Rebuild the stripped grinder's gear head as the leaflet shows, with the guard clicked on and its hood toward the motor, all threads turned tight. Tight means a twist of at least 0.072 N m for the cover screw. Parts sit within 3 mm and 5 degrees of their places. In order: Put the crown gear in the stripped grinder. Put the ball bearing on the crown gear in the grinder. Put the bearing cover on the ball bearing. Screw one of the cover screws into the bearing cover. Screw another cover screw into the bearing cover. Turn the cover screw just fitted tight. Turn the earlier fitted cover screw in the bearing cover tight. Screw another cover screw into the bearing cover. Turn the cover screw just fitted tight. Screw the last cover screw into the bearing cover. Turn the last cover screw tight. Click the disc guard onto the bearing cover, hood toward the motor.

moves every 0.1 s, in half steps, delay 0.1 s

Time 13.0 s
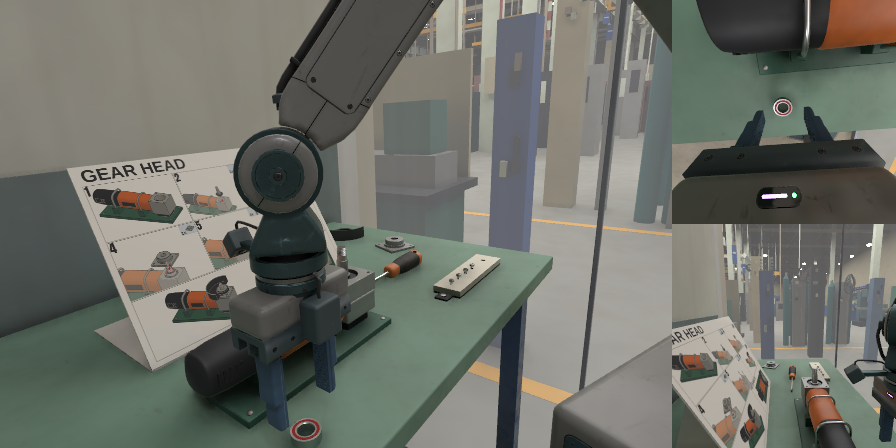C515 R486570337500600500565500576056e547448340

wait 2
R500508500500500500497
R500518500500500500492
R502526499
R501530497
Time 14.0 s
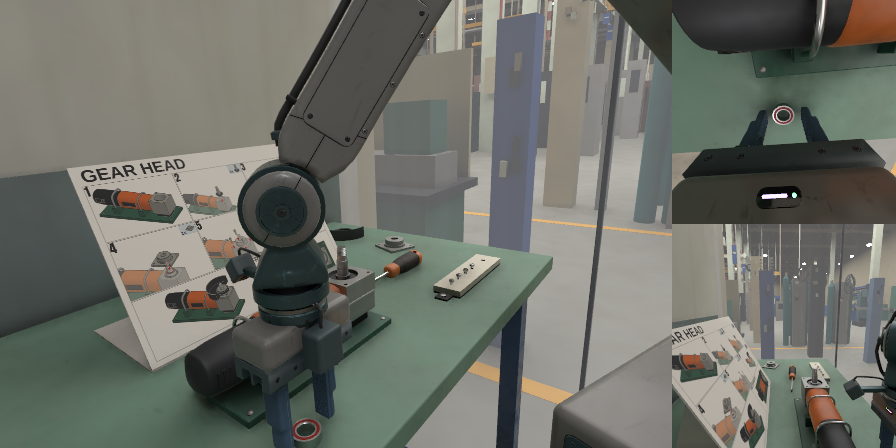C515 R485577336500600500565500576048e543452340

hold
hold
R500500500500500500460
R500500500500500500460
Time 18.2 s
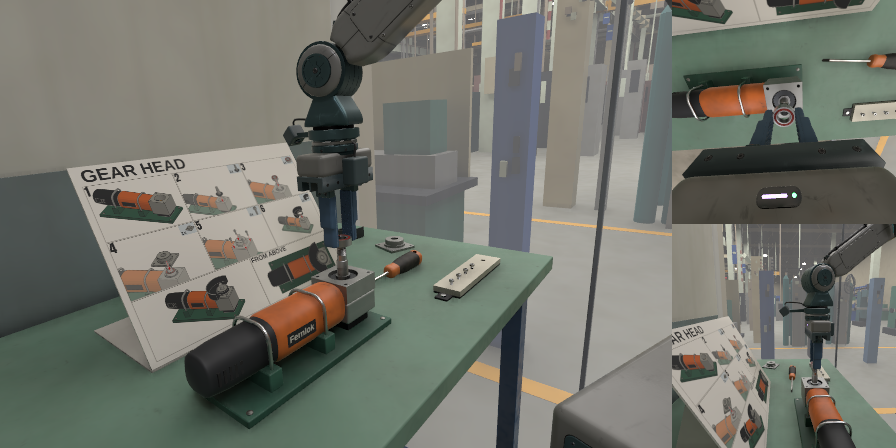C515 R497545392500600500565500576030e565442357

R500512500
R500510500
R500510500
R500512500
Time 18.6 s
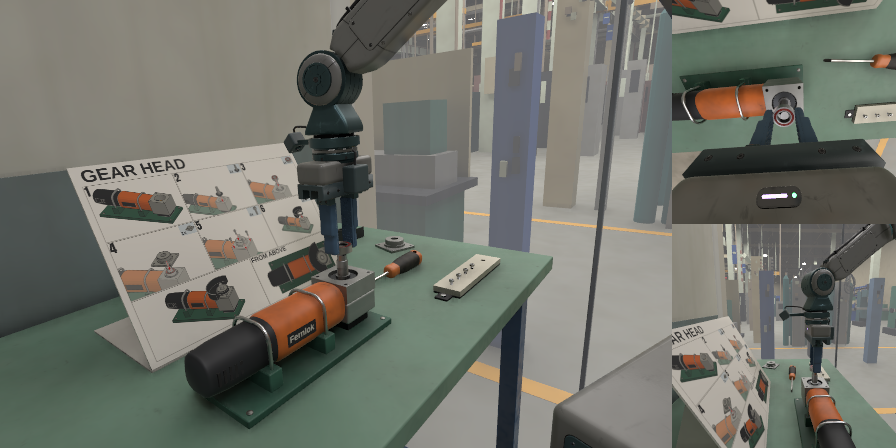C515 R497548392500600500565500576030e564443358

R500512500
R500512500
R500510500
R500512500
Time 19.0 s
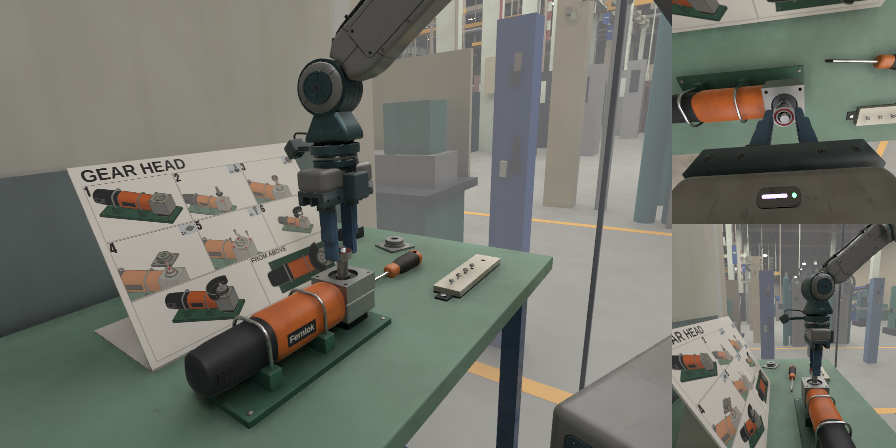C515 R497550392500600500565500576030e563444359

R502512499
R502512499
R500510500
R500510500
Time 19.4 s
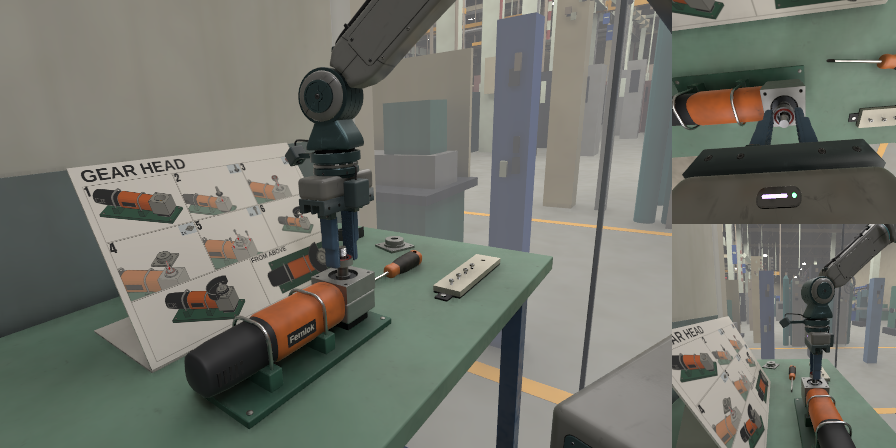C515 R497553392500600500565500576030e562444359

R500512500
R500512500
R500512500
R500510500
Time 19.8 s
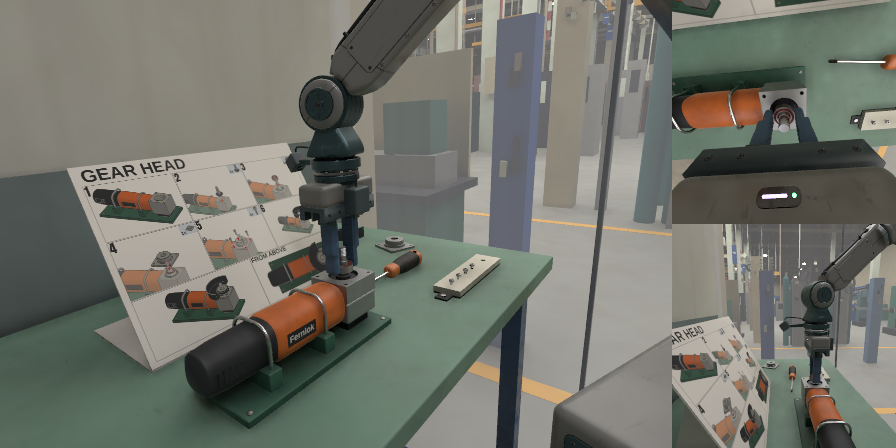C515 R497555392500600500565500576030e561445360

R500506500
hold
hold
R500500500500500500512
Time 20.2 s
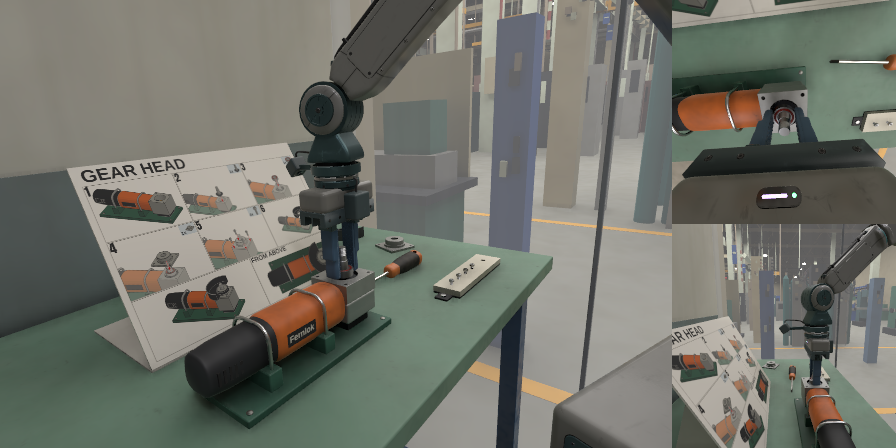C515 R497557392500600500565500576030e560446361

hold
hold
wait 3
R502488499
R502472499
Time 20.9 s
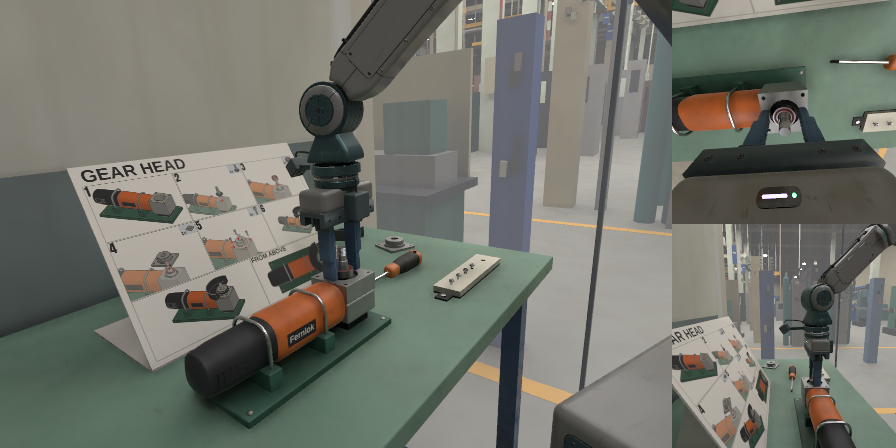C515 R497557392500600500565500576042e560446361

R501446502
R502430505500502500500
R508430523500506500500
R515446544500508500505
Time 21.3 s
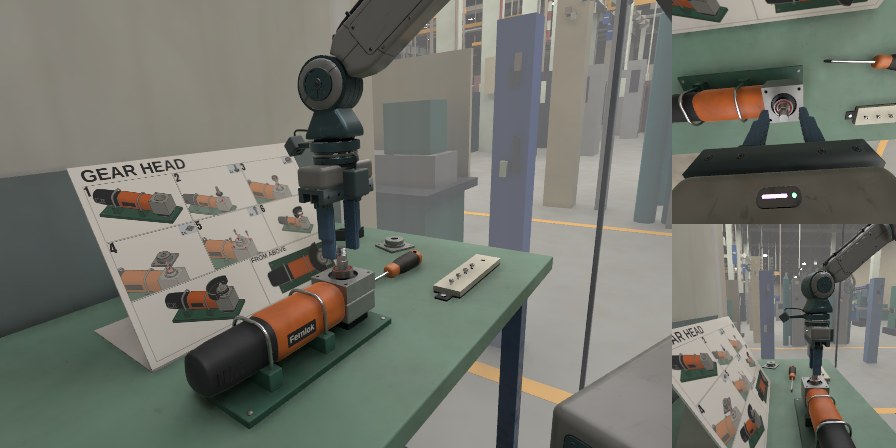C515 R498547393500600500565500576042e564443358

R525474570500508500500
R531498589500510500506
R535516598500512500500
R535526598500510500503
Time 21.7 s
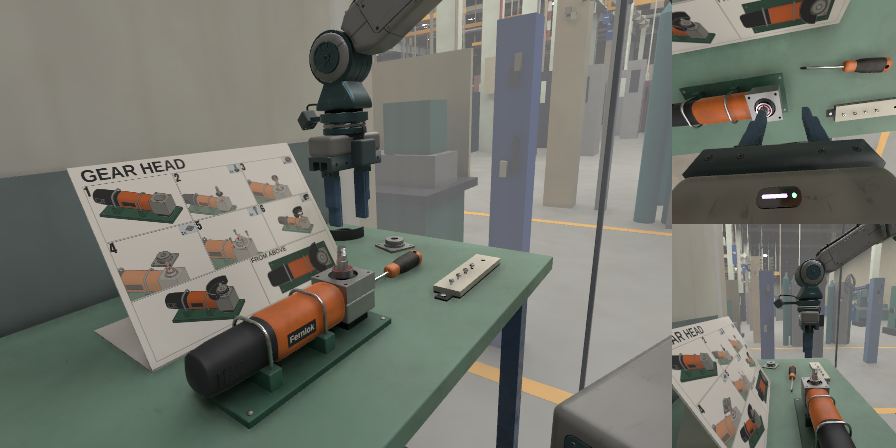C515 R502540406500600500570500572050e567442361

R534528596500510500500
R535528598500510500503
R535530598500510500500
R534530596500512500503
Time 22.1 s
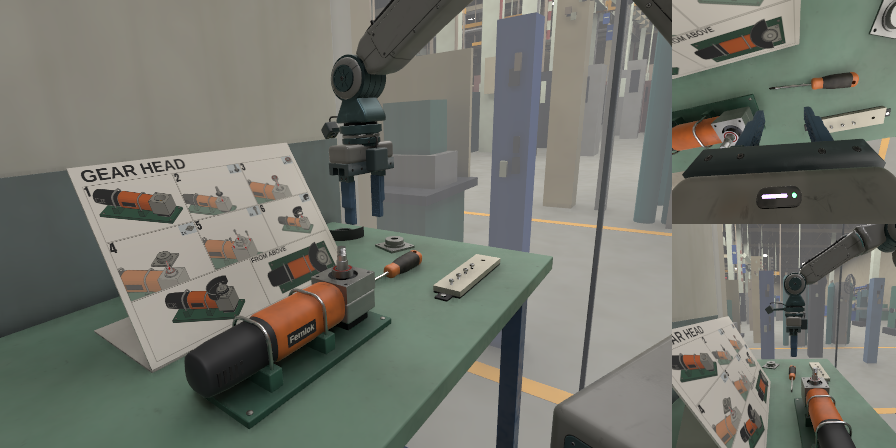C515 R509546426500600500575500566056e566448372

R534528596501512502500
R534528596503510501504
R535528598502510499500
R532528597500510500503
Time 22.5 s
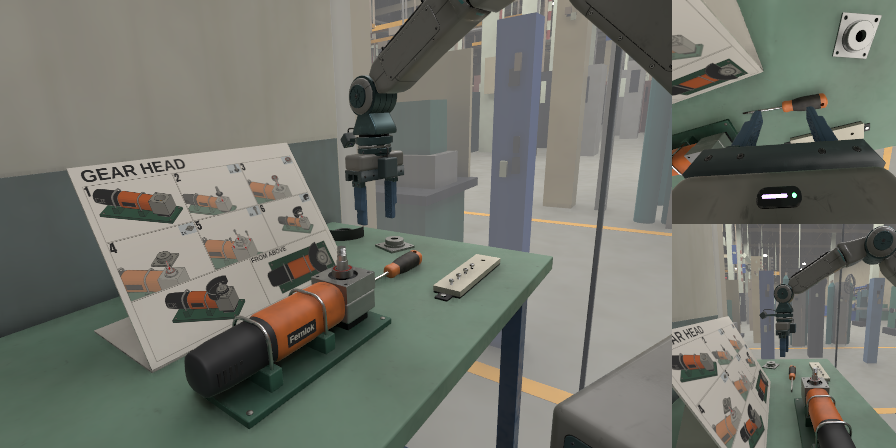C515 R517552447500600500580500560063e566456384

R534530596500510500500
R534530596501512502503
R533530595501512502500
R532530591502510499500
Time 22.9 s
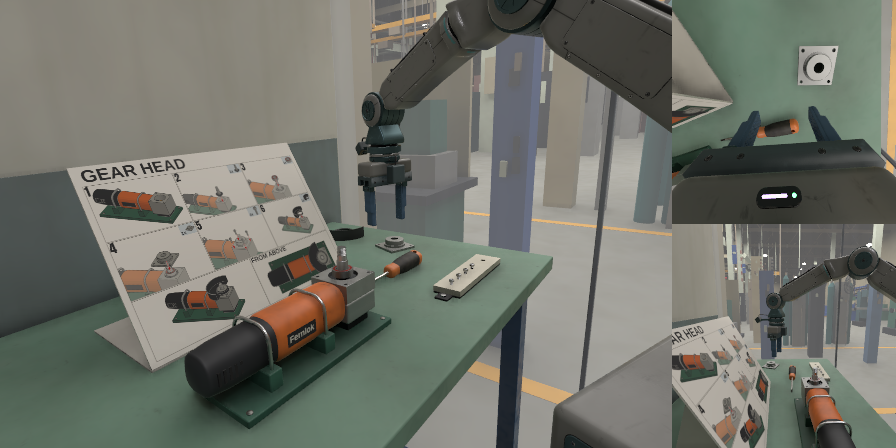C515 R524558467500600500585500553069e566469396

R527528575502508499500
R519528557500506500500
R512524532501504502500
R503522512
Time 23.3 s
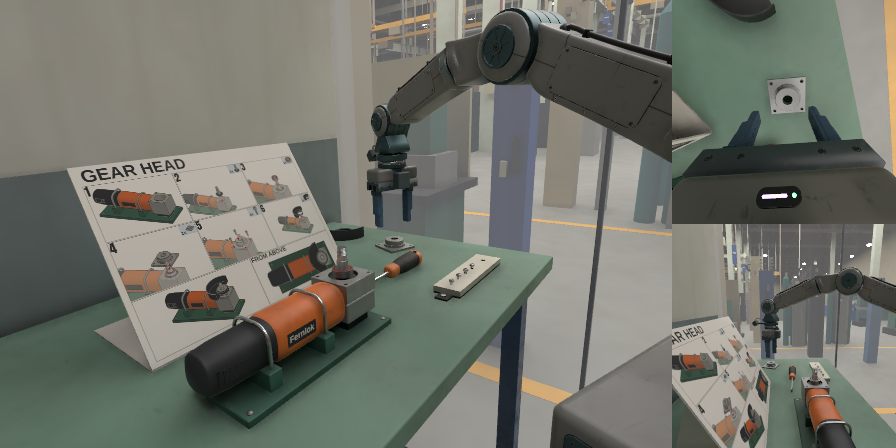C515 R529564483500600500588500548069e567483407

R500510500
hold
hold
hold
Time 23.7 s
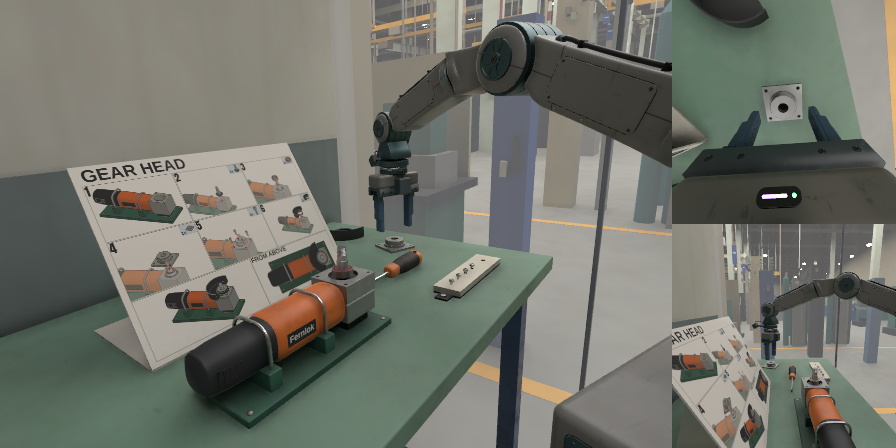C515 R530567485499600500588501548069e567485408

hold
R500508500500500500497
R500516500499500498491
R499526498
R499530498
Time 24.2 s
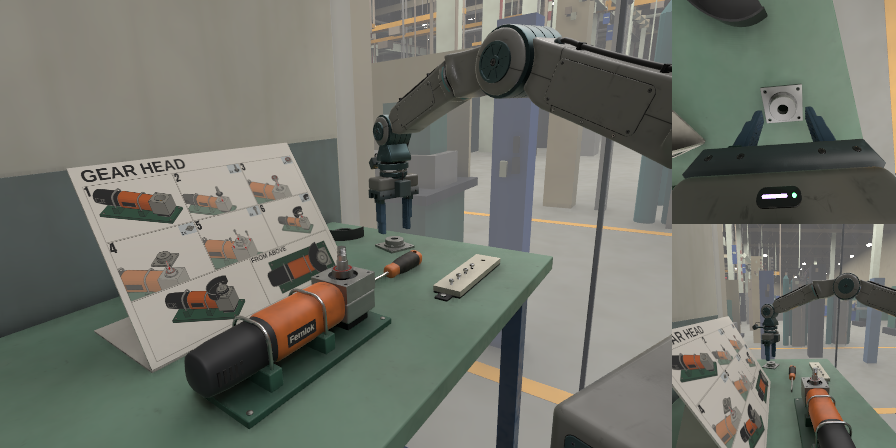C515 R530569485500600500588500548060e566486408

R499528498
R500522500
R499514498
R499508498
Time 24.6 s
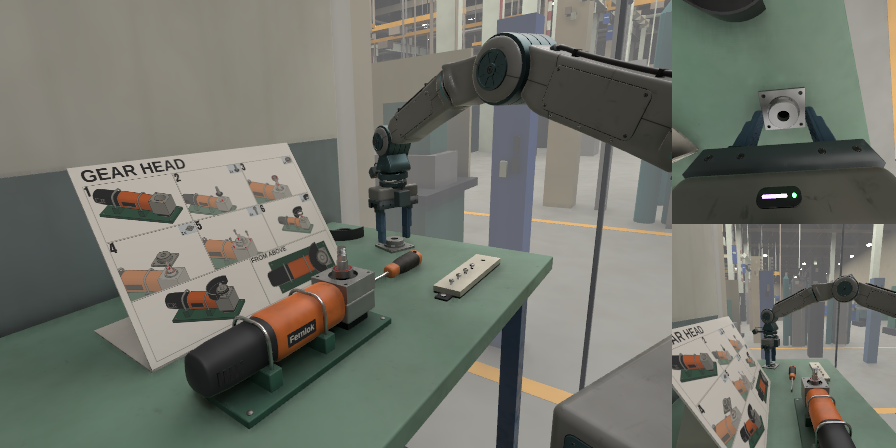C515 R530574485500600500588500548060e566488409

R500504500
hold
hold
R500500500500500500460
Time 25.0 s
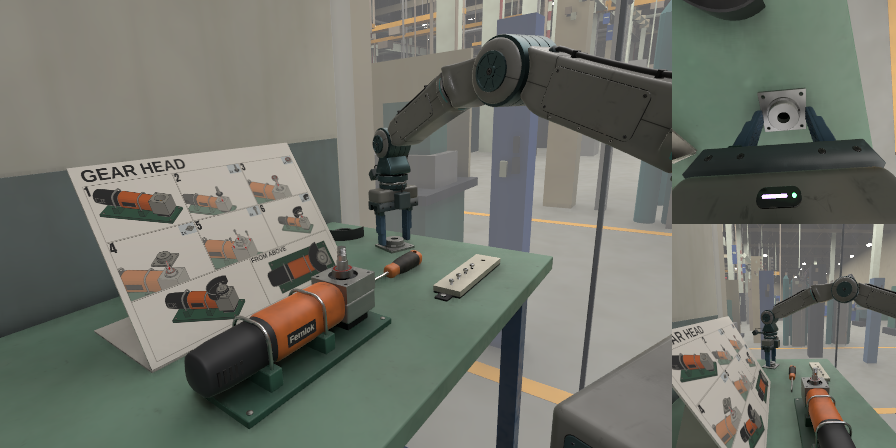C515 R530575485500600500588500548060e566489409

R500500500500500500460
R500500500500500500460
R500500500500500500490
R500500500500500500490
R500500500500500500490
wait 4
R500486500
R499472498500498500500
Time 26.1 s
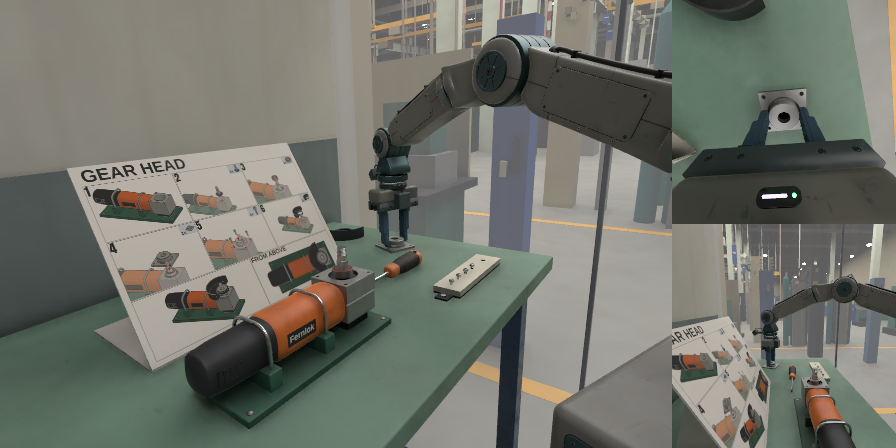C515 R530575485500600500588500548043e566489409

R499450487501494502500
R497436473500492500500
R491434445502492499500
R485446417500490500500
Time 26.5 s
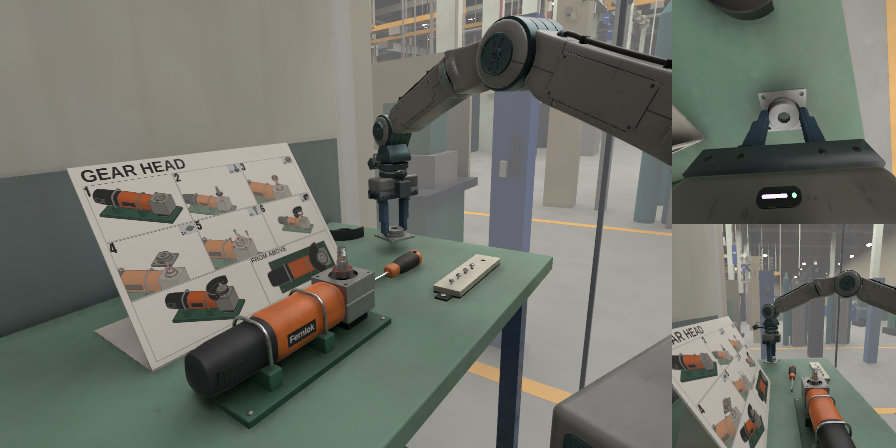C515 R529566482500600500586500551043e567482406

R481458399500490500500
R479466395500490500500
R475470395499490498500
R473470396497490499500
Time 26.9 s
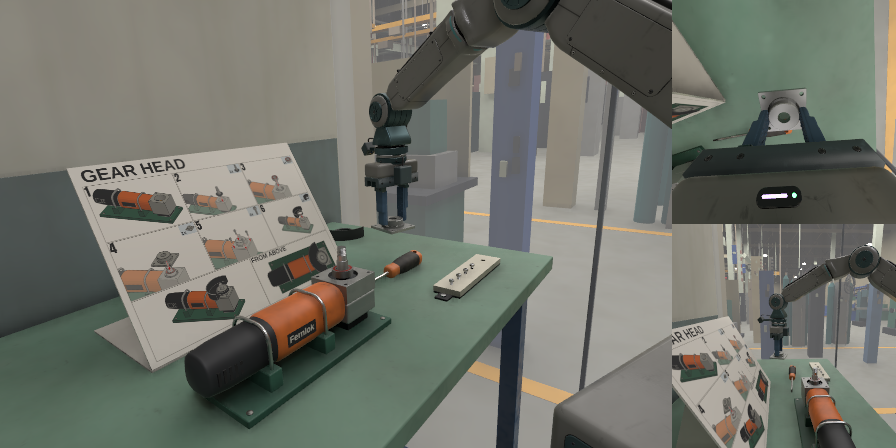C515 R526557463500600501583500556043e567464393

R470470398498490501500
R468472398498490501500
R466472399500490500500
R466472399499488498500
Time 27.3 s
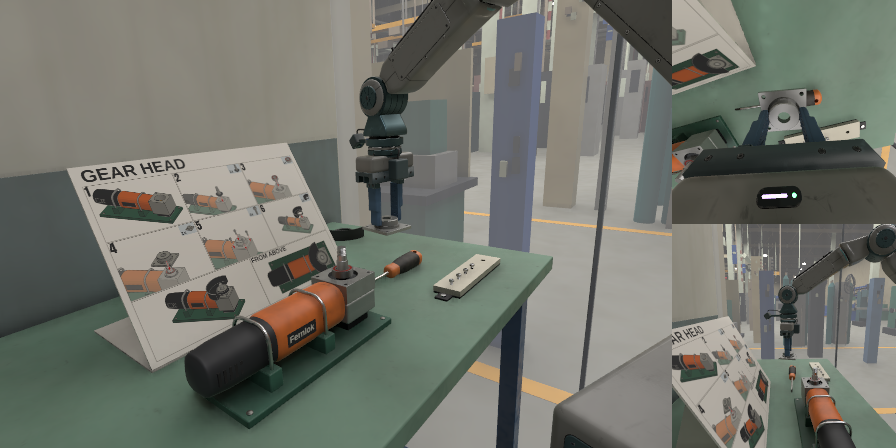C515 R519551441499600501578500562043e568452380

R462472401499488498500
R459472402500490500500
R457472403500490500500
R455472404498490501500
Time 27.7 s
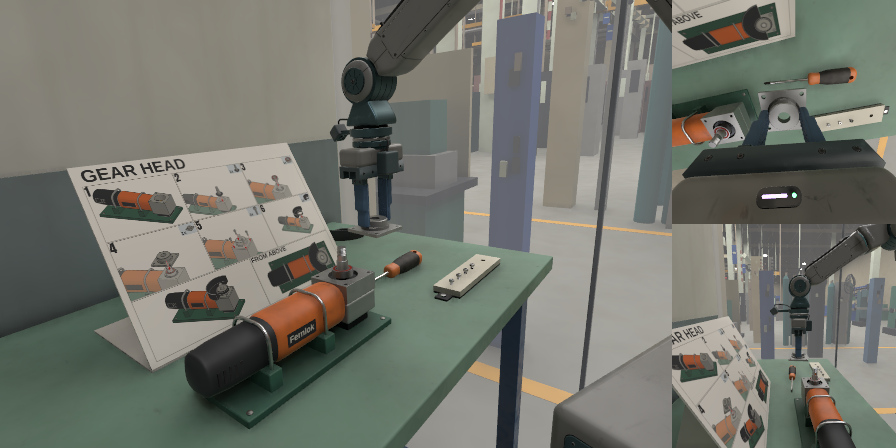C515 R511546420500600501573499568043e568445368

R453474405498490501500
R452476412500490500500
R459486424499492498500
R468496442500494500500
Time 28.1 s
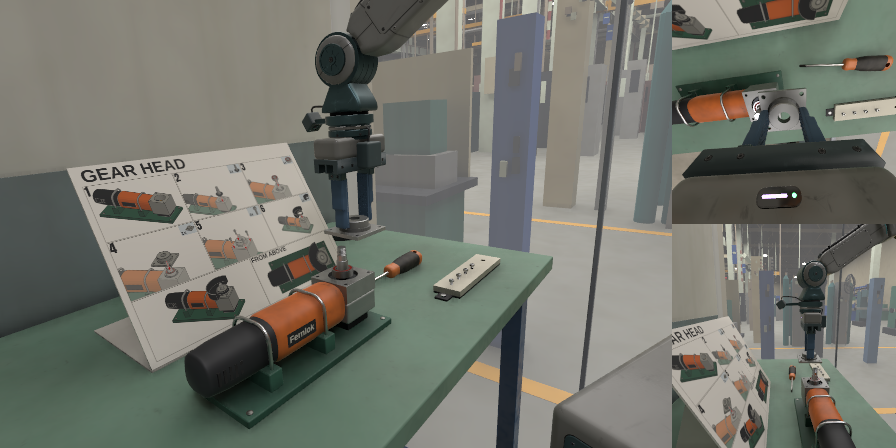C515 R502540400500600501568500574043e568441358

R482508469500496500500
R492514488
R499512498
hold
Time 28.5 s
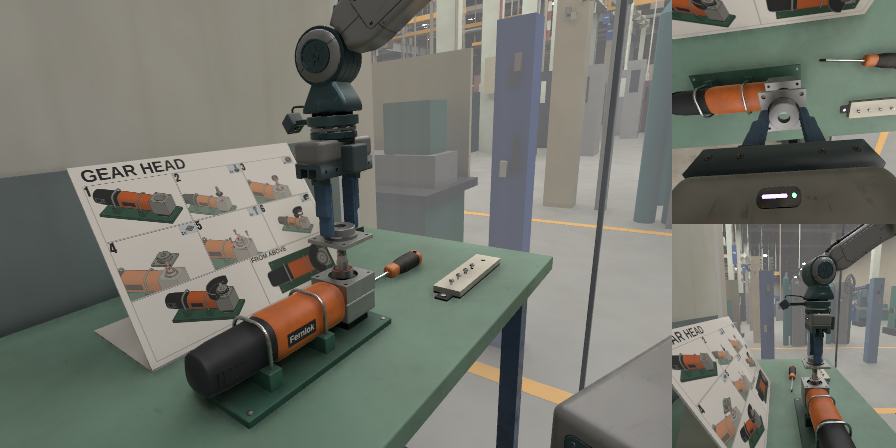C515 R497541392500600501565499576043e566441356

hold
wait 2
R501500502
hold
R501504502
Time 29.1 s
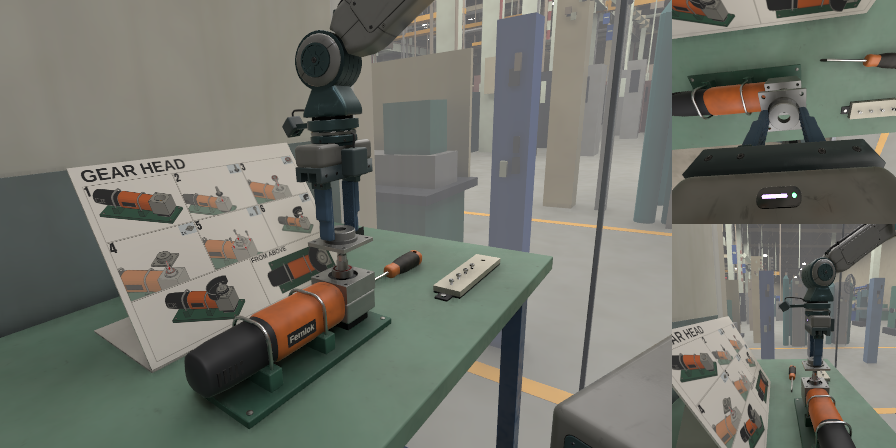C515 R497542392500600501565499576043e566441356

R501508502
R501510502
R500510500
R500512500
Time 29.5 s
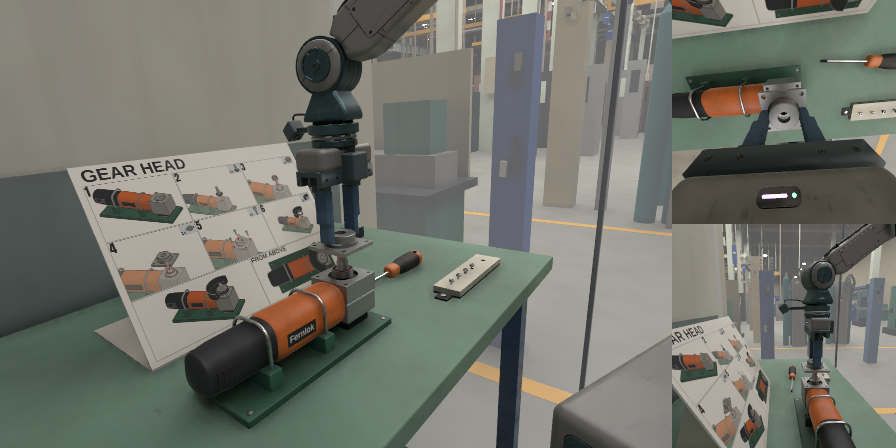C515 R497544393500600501565499576043e565442357

R502512499
R502512499498500501500
R500510500
R500510500
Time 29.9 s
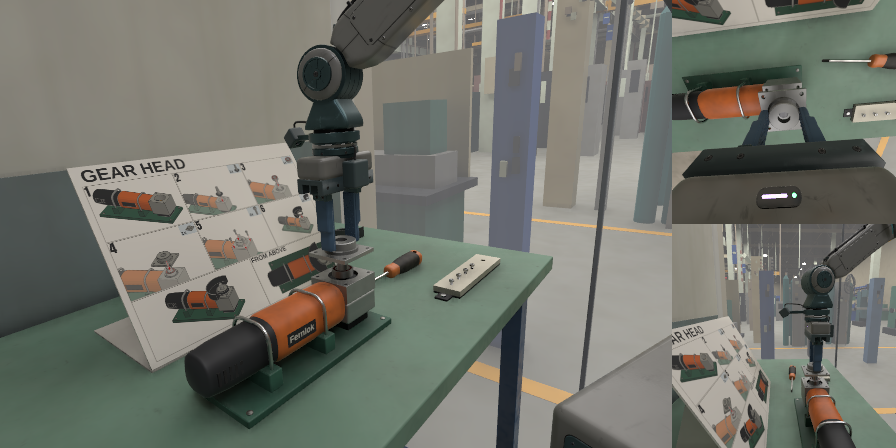C515 R497546392500600500565500576043e564442358

R500510500
R500510500
R500510500
R500512500
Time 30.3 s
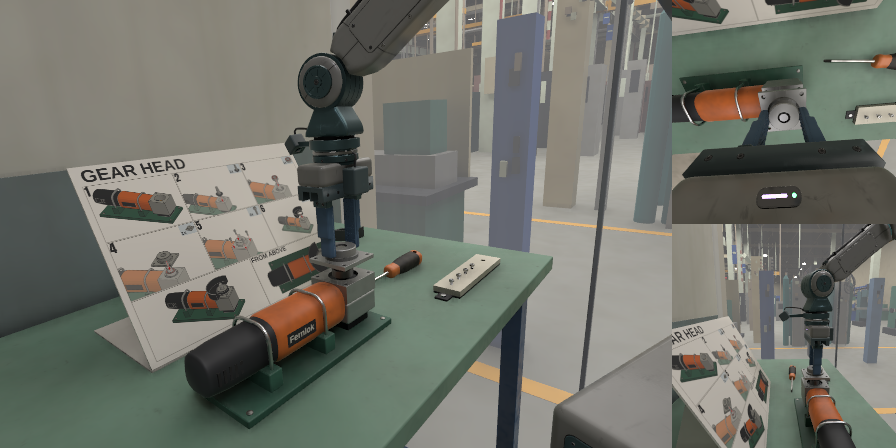C515 R497549393500600500565500576043e564443358

R500512500
R500510500
R502510499
R502512499
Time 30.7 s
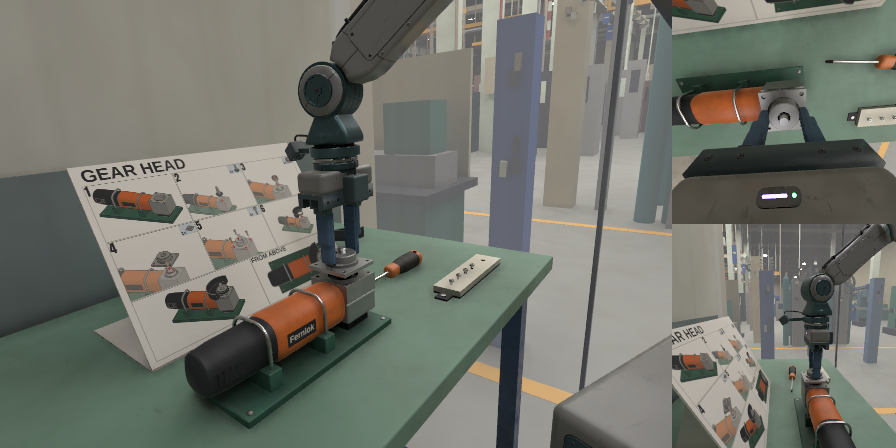C515 R497551393500600500565500576043e563444359

R500512500
R501516502
R500510500
R502504499
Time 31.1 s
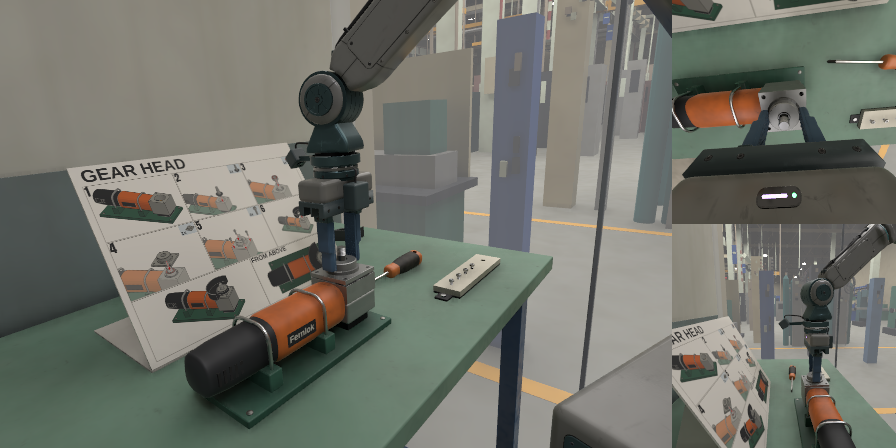C515 R497554393500600500565500576043e562445360

hold
hold
R500502500500500500511
hold
hold
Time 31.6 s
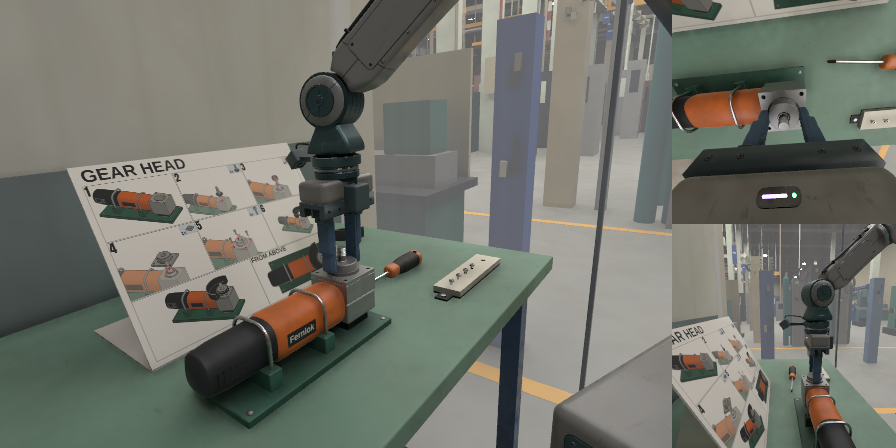C515 R497554392500600500565500576043e561445360

hold
hold
hold
R500486500
R501470502
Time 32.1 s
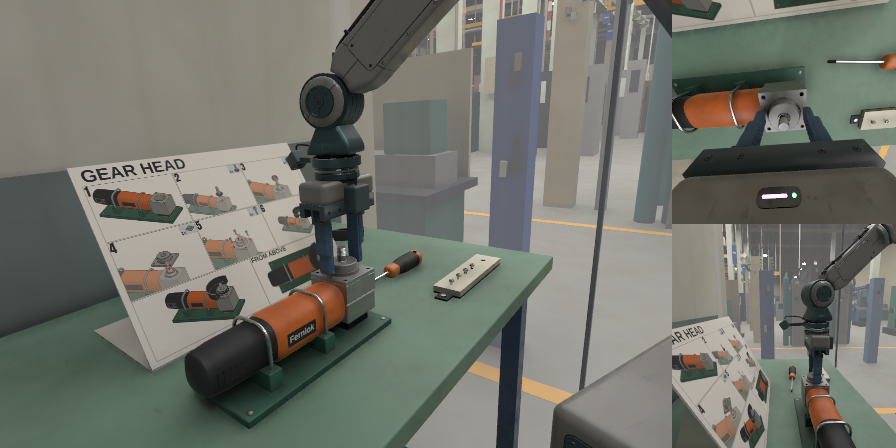C515 R497554392500600500565500576054e561445360

R503448503500494500500
R510436507500488500497
R531448521500478500500
R554474537500470500496
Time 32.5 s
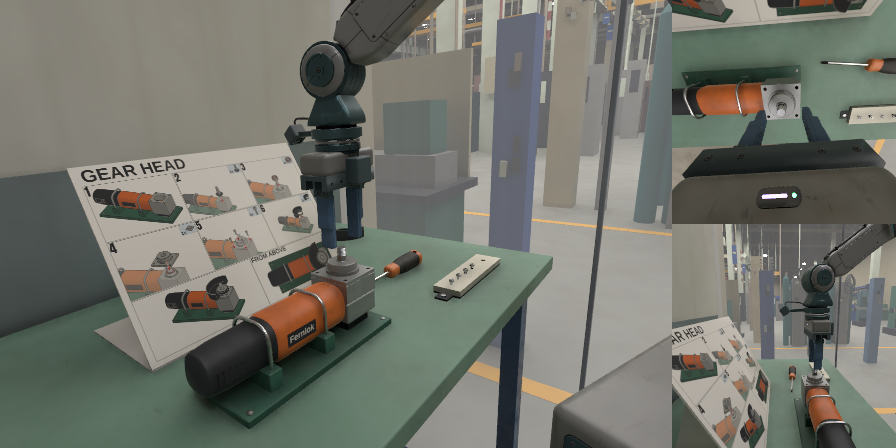C515 R499543394499600500561500579051e566442358

R572500549499466498500
R577518551499462498497
R577528551500460500500
R578532553500462500497
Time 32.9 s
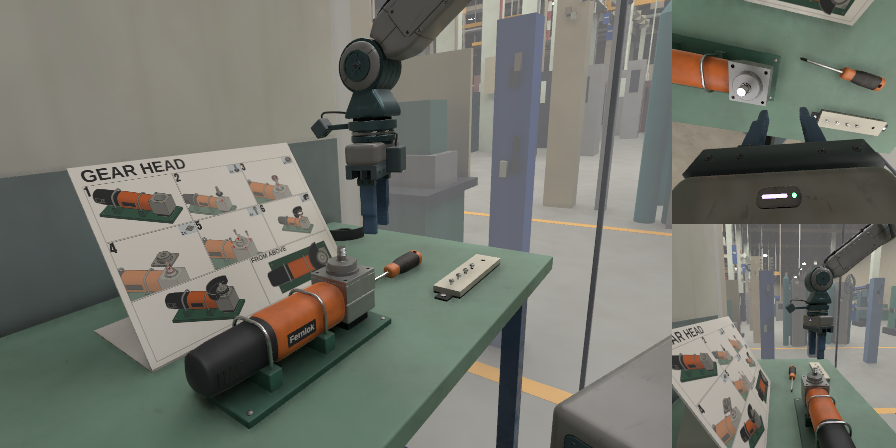C515 R513544403500600500538500592044e573439359

R578532553500462500500
R580532552500462500497
R578532553500462500500
R578532553500460500496
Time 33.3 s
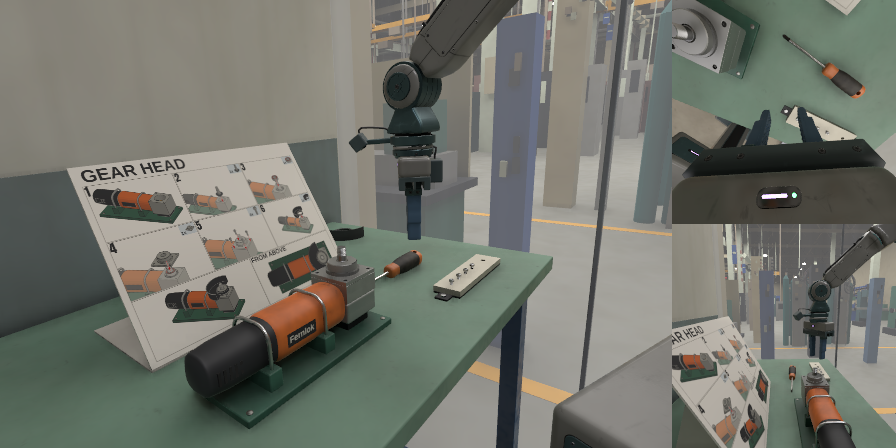C515 R530551415500600500511500599038e579439364

R578532553500460500500
R577532551500462500497
R577534551500462500500
R576534552502462499500
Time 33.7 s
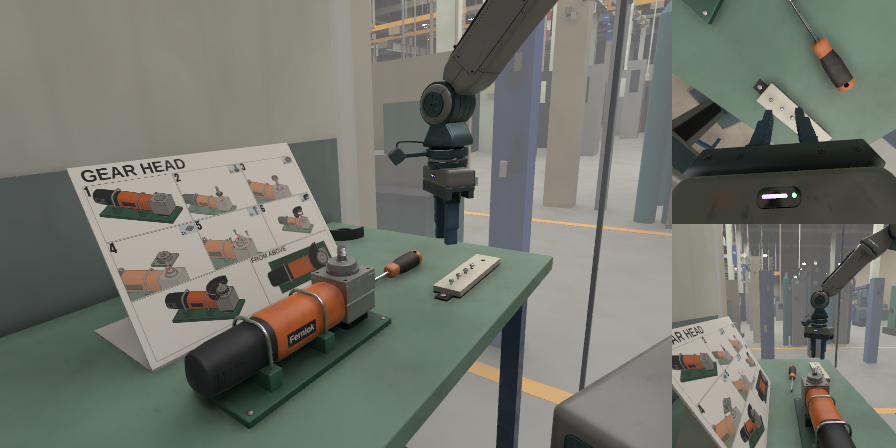C515 R546558426500600499483500599031e585441372

R566532545502466499500
R551530536500472500500
R531528521500482500500
R512524508500490500500
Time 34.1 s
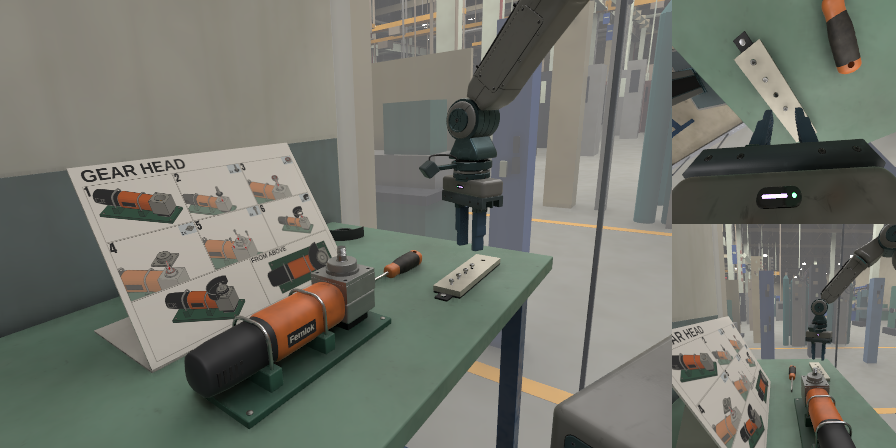C515 R559565435500600500461500592031e591445380

R502514499
hold
hold
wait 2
R500510500502500499492
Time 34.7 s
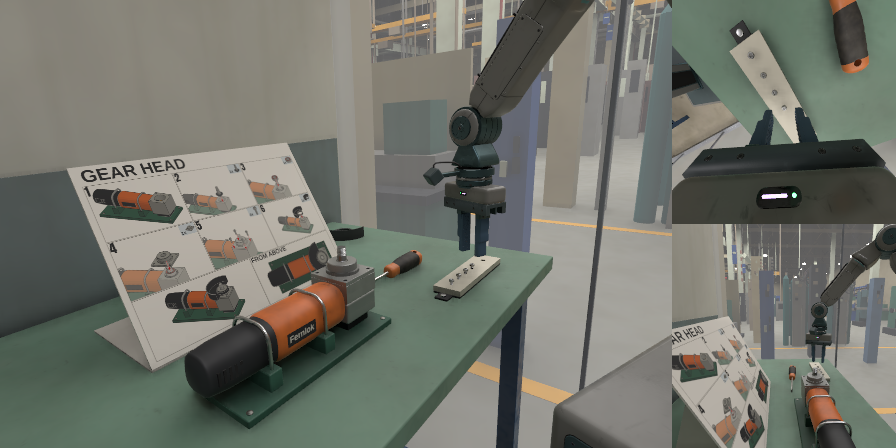C515 R560567435500600500458500591031e592446382

R501520502502500499488
R501526502
R500526500
R500520500
